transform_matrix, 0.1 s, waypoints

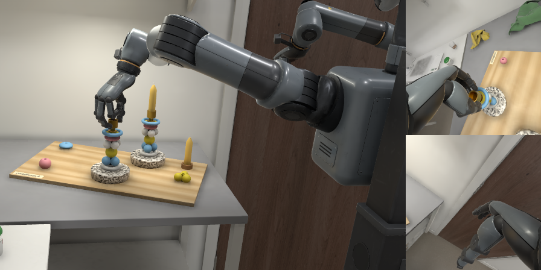R 498 86 1091, 0 0 -100, 100 0 0, 96, tips 17 -13 122, 29 106 123, 6 107 125, -18 107 121. L 407 599 982, 10 -17 -98, 57 -80 20, 26, tips 17 -26 123, 25 -68 124, 6 -68 125, -13 -40 66. Base. Camera -884 686 1382, 92 -25 -31, -22 -97 11
right matrix: 0.000 1.000 0.000 0.498 1.000 0.000 0.000 0.086 0.000 0.000 -1.000 1.091; gripper: 0.096; thumb: 0.017 -0.013 0.122; index: 0.029 0.106 0.123; middle: 0.006 0.107 0.125; ring: -0.018 0.107 0.121
left matrix: 0.817 0.568 0.098 0.407 0.576 -0.798 -0.174 0.599 -0.021 0.199 -0.980 0.982; gripper: 0.026; thumb: 0.017 -0.026 0.123; index: 0.025 -0.068 0.124; middle: 0.006 -0.068 0.125; ring: -0.013 -0.040 0.066
base: 0.000 0.000 0.000

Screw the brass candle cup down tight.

right matrix: 0.000 1.000 0.000 0.498 1.000 0.000 0.000 0.087 0.000 0.000 -1.000 1.092
left matrix: 0.919 0.388 0.067 0.408 0.394 -0.898 -0.196 0.599 -0.016 0.206 -0.978 0.980; gripper: 0.018; thumb: 0.017 -0.030 0.123; index: 0.025 -0.064 0.124; middle: 0.006 -0.064 0.125; ring: -0.013 -0.040 0.067
base: 0.000 0.000 -0.001
